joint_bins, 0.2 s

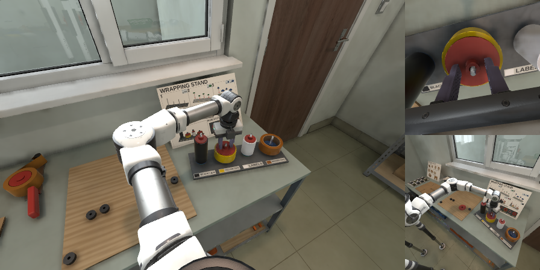R joints -46 92 96 86 87 83 116, 815 25 94, 1 -1 -100, 40 -91 2, 39. Torso joints 581. Base. Camera 252 17 659, 72 15 -67, 20 -98 0

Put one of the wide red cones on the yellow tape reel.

126 134 123 132 123 133 127 96 128 128 128 128
